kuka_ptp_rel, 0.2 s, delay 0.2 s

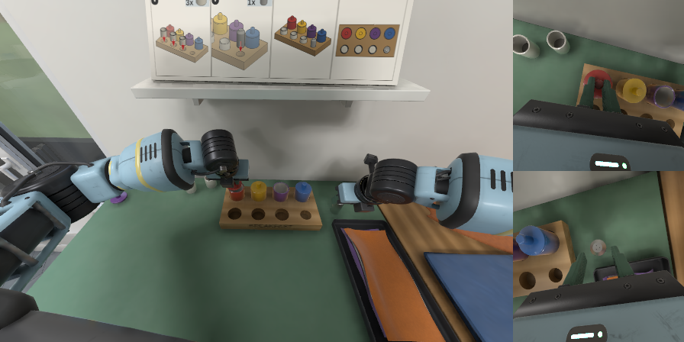R joints 123 47 -110 112 63 -62 68, 562 -211 82, 46 5 -88, 11 -99 0, 46. L joints 101 33 -77 107 -128 92 -104, 571 141 112, 46 5 -88, 12 -99 0, 15. Torso joints 413. Base. Head 8 42. Camera 193 11 507, 74 10 -67, 14 -99 0

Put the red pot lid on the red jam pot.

R: PTP_REL {A1 -0.04, A2 0.05, A3 -0.02, A4 0.00, A5 -0.03, A6 0.05, A7 -0.03}
L: GRIP(11.3)
